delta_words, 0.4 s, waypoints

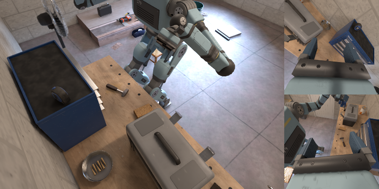R -248 365 1063, 70 36 -62, -59 -19 -78, 94. L 73 495 610, -52 42 -74, -84 -40 36, 76. Camera 924, 0 79 61, 100 0 0

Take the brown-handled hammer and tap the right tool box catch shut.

R right 0 L left 45 down 72 away 4 tipaway 13 ccw 12 tipright 2 close 6
